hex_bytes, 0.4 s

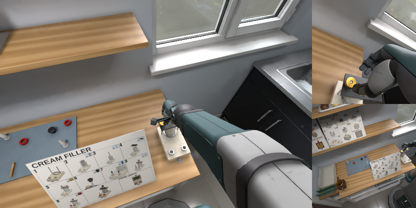R 39 568 332, -17 99 1, 2 0 100, 34, tips 13 22 124, 21 71 126, 4 71 125. Base. Head 72 54. Camera 787, 0 81 58, 100 0 0

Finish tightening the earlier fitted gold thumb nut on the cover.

6118B675B8026EC78EA4580C808801800800800800800800800800800800800
